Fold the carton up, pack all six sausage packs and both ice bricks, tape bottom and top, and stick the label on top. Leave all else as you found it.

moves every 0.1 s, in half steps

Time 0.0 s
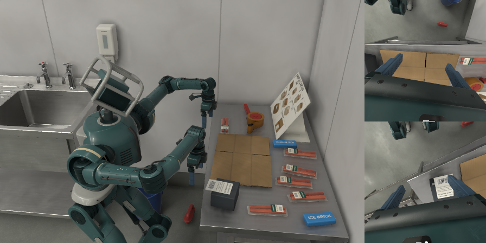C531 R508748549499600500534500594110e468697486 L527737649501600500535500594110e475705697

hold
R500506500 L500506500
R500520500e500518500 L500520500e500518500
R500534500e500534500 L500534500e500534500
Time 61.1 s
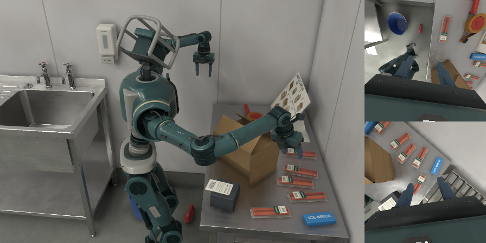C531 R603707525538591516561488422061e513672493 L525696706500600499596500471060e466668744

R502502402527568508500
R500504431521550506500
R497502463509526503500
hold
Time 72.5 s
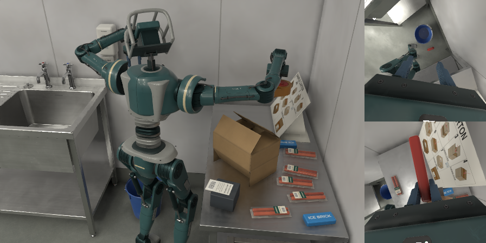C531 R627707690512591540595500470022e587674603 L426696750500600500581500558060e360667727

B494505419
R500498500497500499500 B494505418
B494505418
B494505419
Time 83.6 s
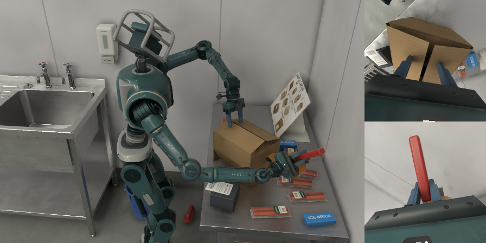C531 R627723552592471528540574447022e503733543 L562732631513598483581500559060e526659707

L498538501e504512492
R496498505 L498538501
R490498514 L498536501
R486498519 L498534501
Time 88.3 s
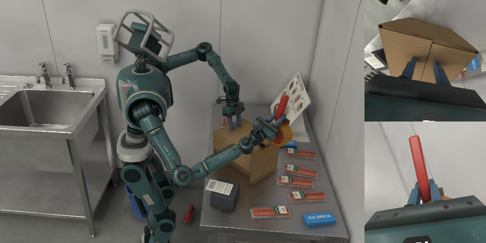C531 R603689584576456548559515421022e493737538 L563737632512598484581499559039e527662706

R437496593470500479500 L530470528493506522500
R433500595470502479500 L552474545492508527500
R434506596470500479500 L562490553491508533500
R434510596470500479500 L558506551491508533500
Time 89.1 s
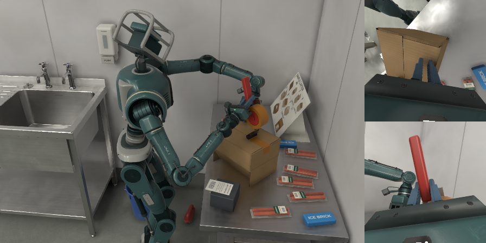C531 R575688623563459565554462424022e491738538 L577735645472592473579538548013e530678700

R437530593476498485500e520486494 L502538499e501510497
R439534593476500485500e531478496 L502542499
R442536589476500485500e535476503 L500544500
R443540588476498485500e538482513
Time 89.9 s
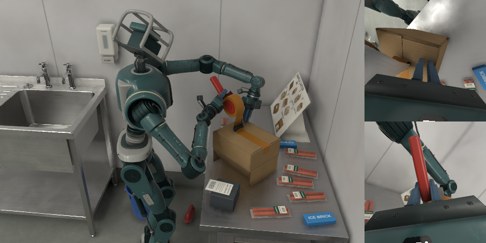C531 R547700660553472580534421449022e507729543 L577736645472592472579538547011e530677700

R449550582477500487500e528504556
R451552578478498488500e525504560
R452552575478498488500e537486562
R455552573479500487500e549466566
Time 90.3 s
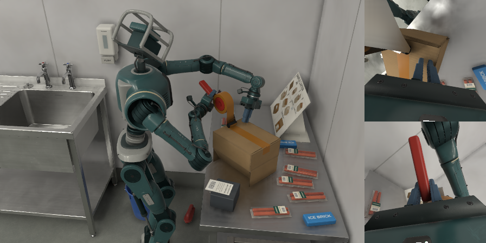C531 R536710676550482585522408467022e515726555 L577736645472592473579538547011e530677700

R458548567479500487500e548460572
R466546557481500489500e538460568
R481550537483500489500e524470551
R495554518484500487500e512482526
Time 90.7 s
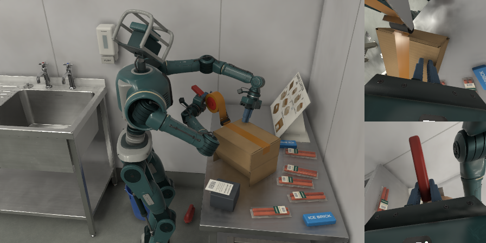C531 R527720688549489587513403480022e523719569 L577736645472592472579539547011e530677700

R508544497
R516524487
R516512484497500499500
R514510488496500498500
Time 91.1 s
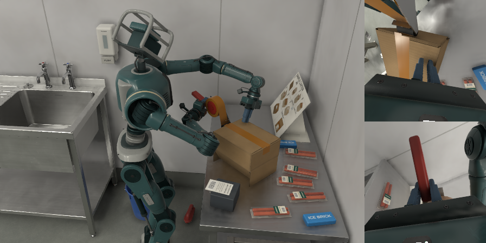C531 R528726687548491587510402484022e523719568 L577736645472592472579538547011e530677700

R514508493
R514506493
hold
hold
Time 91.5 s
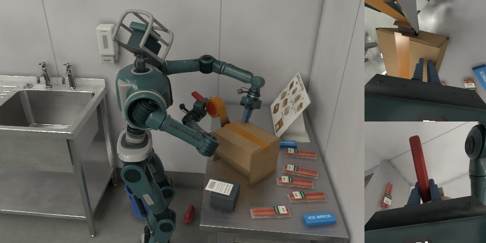C531 R528727687548490587511402483022e522719567 L577736645472592472579538547011e530677700

R513514494
R512526497496502498500
R513526494498502501500
R515512490502502503500
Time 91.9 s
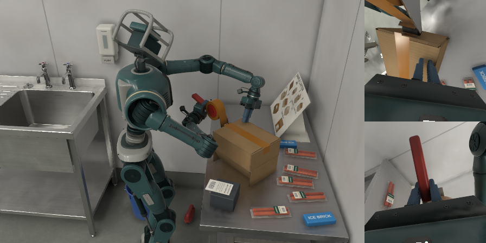C531 R528731686548490587512402482022e521721567 L577736645472592472579538547011e530677700

R519484482513500508500
R526460473523500516500
R529448468527502518500
R532448465527502518500
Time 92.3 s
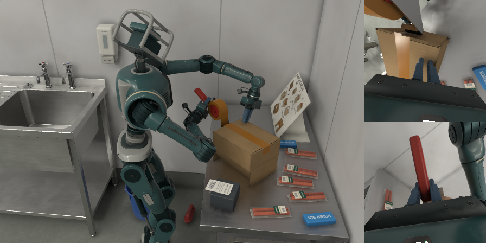C531 R531722682550481584525410464022e519724563 L577736645472592472579538547011e530677700

R534450461527500518500
R536450460527500518500
R537454458524502518500
R538458456524500518500
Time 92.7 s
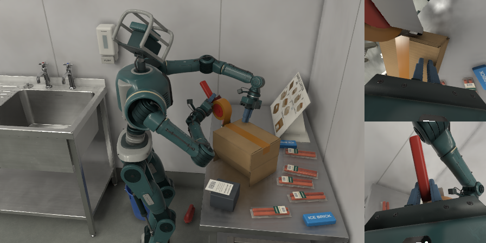C531 R537712674554471579539425446022e517725557 L577736645472592472579539547011e530677700

R539462455524500518500
R539468455523502516500
R536474457521502513500
R533480463515502512500e498492475
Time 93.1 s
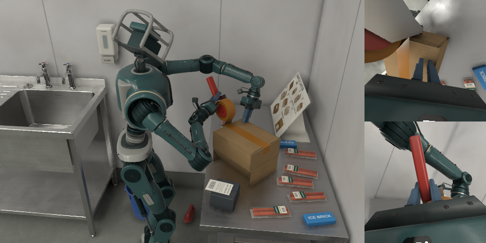C531 R542706667558464573548442434022e513726551 L577736645472592472579538547011e530677700

R513494494
R489502527494500494500 L500540500
R474504544490500492500 L500522500
R474502541491500494500 L502504499
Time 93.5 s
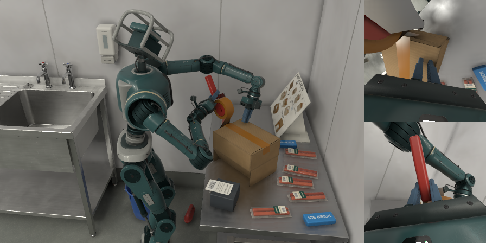C531 R540705670558464573548442434022e515727555 L577736645471592473579539547012e530677700

R485500524 L502500499
R496498508496500498500
hold
R500500500
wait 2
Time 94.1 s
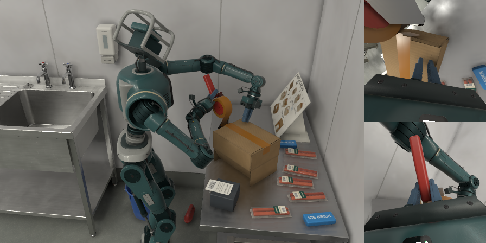C531 R538705673558465574547440435022e515727558 L577735645471592473579539548013e530677700

R498498501
R496498501
hold
hold
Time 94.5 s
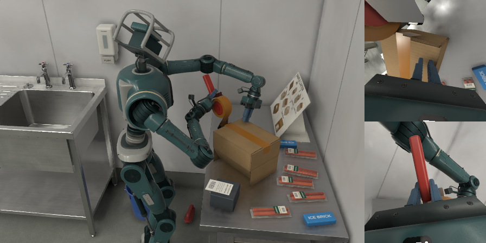C531 R538705673558465574547440435022e515728558 L577735645471592473579539548013e530677700

hold
L504486517500500500540
L507462536500500500540
L512432562502498499540
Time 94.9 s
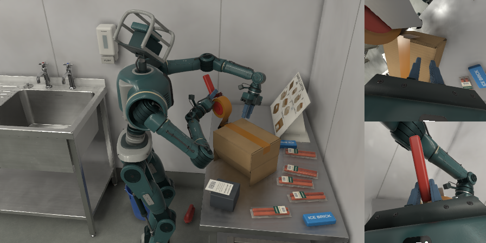C531 R538705673558465574547440435022e515728558 L578730650471592473579539548028e529675702

L510414577502500499538
L504406586499500498500e483450550
L498408588e480448549
L490410590
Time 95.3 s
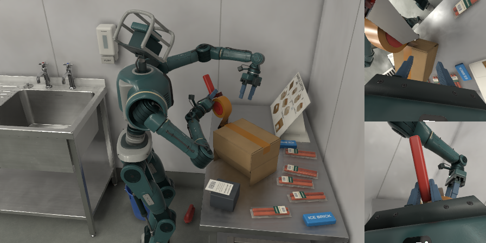C531 R538705673558465574547440435022e515728558 L578712666472592473579538548059e526665712

R498494501499498498500 L483414590502500499500
R494474509504492495500 L475418593
R488444515506482491500 L469422595503500498500
R481408522506468484500e536448496 L462426598503500498500e454464562
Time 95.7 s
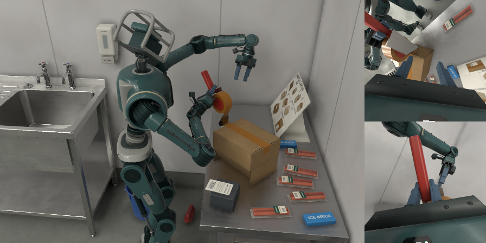C531 R536697676549461578551440438022e517725558 L572692689474593474580536548061e519658725

R482388519502456482500e543424486 L454434598505500497500e446468563
R507400503485452481500e542400458 L446444599507500496500e439476567
R542432480466458484500e527398436 L439456600508498494500e432484571
R578474455455478497500e511402426 L431470601510496493500e422488574
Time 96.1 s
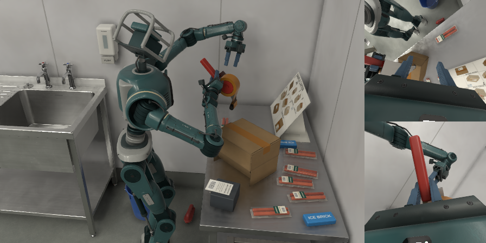C531 R538680676519465592560430461022e525707551 L562682707477595477581531550061e506652740

R602508440452496508500e498408429 L424488599513496491500e412492573
R607526429458508516500 L417510596518494491500e403508574
R605534423462516518500 L413530586518494488500
R600540419468520521500 L414554569521494484500
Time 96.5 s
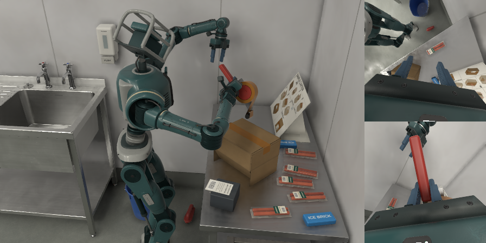C531 R560685662524498597567428482022e523688537 L545684728486598487580519556061e485654756

R595542415471522522500 L418568550521494481500
R588544408475524524500 L434564527517496482500
R583540401475526524500 L455550511512498485500
R577540396478528524500 L478528503
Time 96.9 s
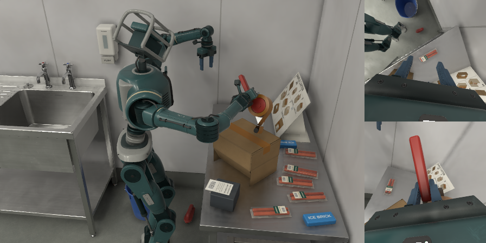C531 R581695640540524589578440482022e518675529 L530698735500600500580500560061e467667765

R572536392479530526500 L493510500502500499500
R564534387483530528500
R558530385483530528500
R550530380483532528500
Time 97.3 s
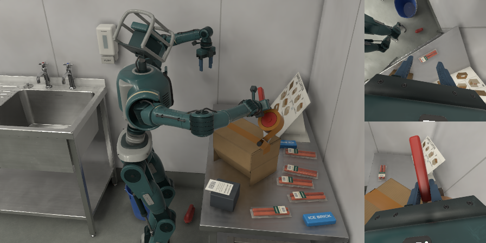C531 R594703615550544574584455470022e513665525 L530698735500600500580500560061e466668766

R543528377486534529500
R536526373488536529500
R528524373488538529500
R520522371488538529500e475484483
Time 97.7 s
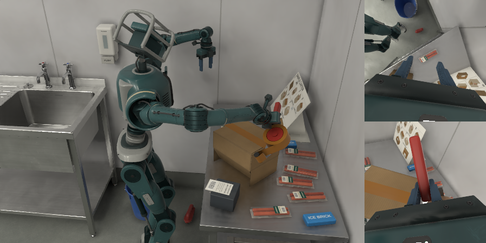C531 R601709588556561556581471450022e507658522 L530698735500600500580500560061e466668766

R512520370491540530500e477508477
R503520368494542531500e478516474
R496518368494542531500e480514477
R487516369495544532500e480510480
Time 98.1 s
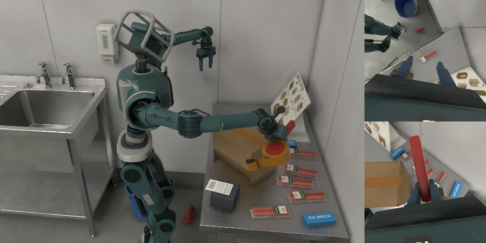C531 R602713560555576536567486427022e502660516 L530698735500600500580500560061e466668766

R479516370495546532500e481512482
R470514371497548531500
R464514377498548530500
R465508401499540527500e488506489
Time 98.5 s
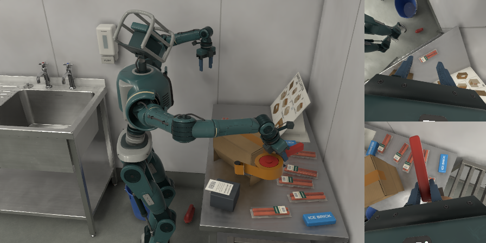C531 R595716533546587517540498408022e496662512 L530698735500600500580500560061e466669766

R472506430499528520500e494510492
R484504465498514511500
hold
hold
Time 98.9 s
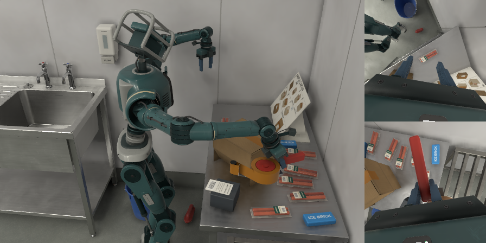C531 R593717526542590513531499405022e495663510 L530698735500600500580500560061e466668766

R499496503499500503500
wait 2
R498498501
hold
R498498501498500504500
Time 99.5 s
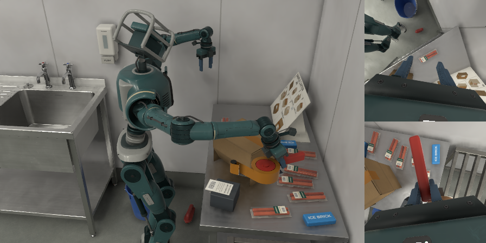C531 R593717526541590513531500405022e495663510 L530698735500600500580500560061e466668766

R498496501
hold
hold
hold
B500500502
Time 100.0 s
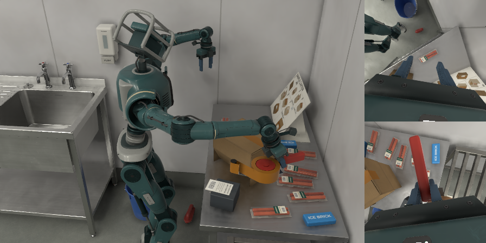C531 R593717526540591513531500405022e496663511 L530698735500600500580500560061e466668766

B500499507
B501499515
B502498524
B502498532
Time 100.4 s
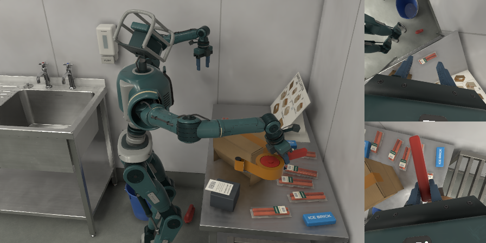C531 R599717534540591515536500407022e501663513 L525698739500600500576500565061e461668766

B502497539
B503497546
B504496553
B504496560
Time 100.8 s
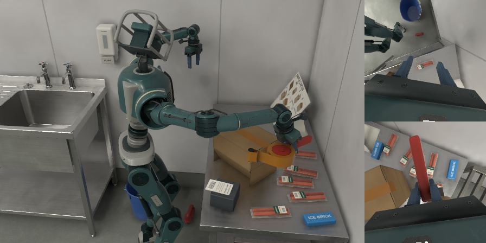C531 R613717556537591521549500413022e518663520 L510698748500600500566500575061e444668766

B504496566
R497496499 B504495570
B505495574
B505495578
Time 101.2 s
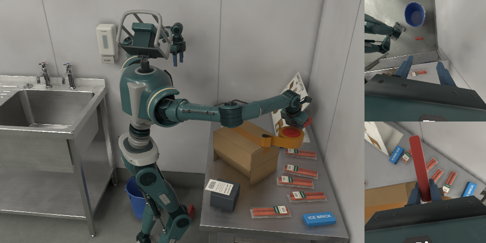C531 R627717592532591528566500425022e541663536 L486698758500600500549500587061e419668762

B506495581
B506494582
B505494583
B505494584
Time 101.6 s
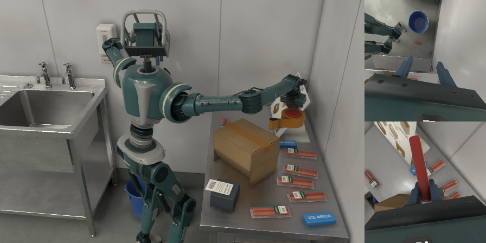C531 R634717636524591535583500444022e564663561 L457698763500600500526500597061e391668750

B505494584
B506494583
B506495580
B505495577
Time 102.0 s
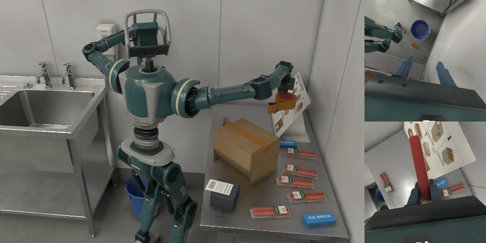C531 R630717681515591539594500465022e580663591 L427698760500600500502500600061e366668732

B504495574
R499496498500500500500 B504495570
B505496564
R499498498498500501500 B504496558
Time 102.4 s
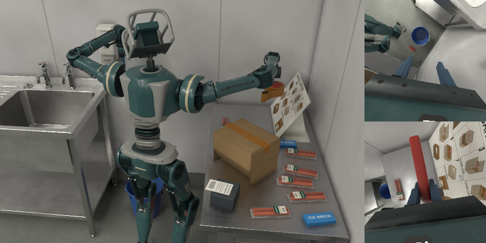C531 R618717716506590542599500485022e588663619 L403698753500600500481500598061e349668711

B503496552
B503497545
B503497538
B502498531
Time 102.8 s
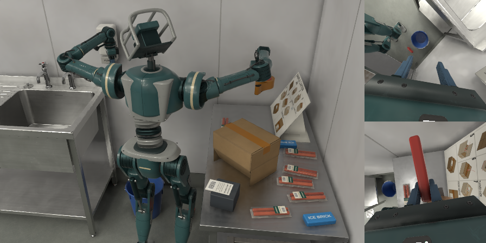C531 R607717736500591542600501498022e590663638 L389698745500600500469500595061e340668697

B501498523
R501496497499500498500 B501499514
hold
hold
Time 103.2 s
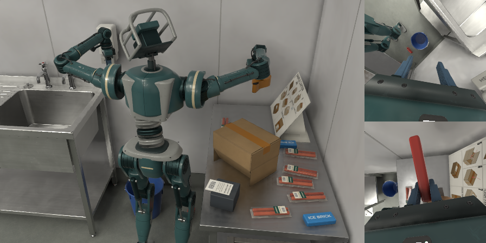C531 R604717742499591543600500501022e590663645 L386698743500600500466500594061e338668691

R499498498
hold
hold
hold
R500520500
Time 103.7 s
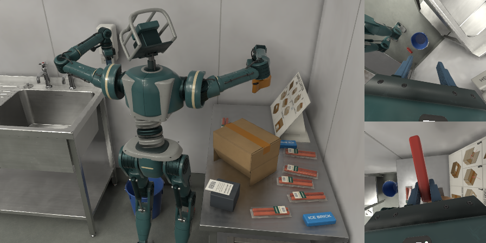C531 R604717742499590543600500501022e590663644 L386698743500600500466500594061e338668691

R500548500
R502582499
R502600499
R502612499
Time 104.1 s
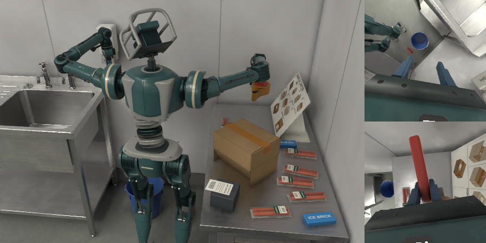C531 R604733742499590543600500502022e591668646 L386698743500600500466500594061e338668691

R500612500
R500612500e494534528
R501610502e491536530
R502610499e492544534
